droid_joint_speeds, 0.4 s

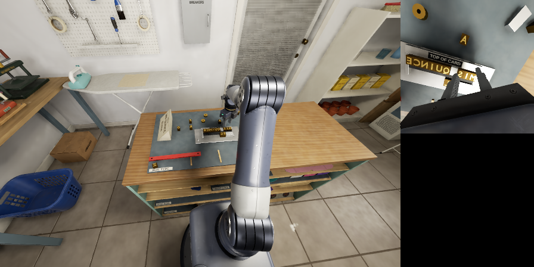R joints 9 46 69 0 63 -43, 596 -89 71, 4 -1 -100, 55 -83 3, 40. Torso joints 512. Base. Head -6 49. Camera 19 145 655, 66 -7 -75, -11 -99 0

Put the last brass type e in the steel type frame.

[0.12, 0.24, -0.45, 0.00, 0.14, 1.78, 0.63, 0.000, 0.000, 0.000, 0.000, 0.00, 0.00]
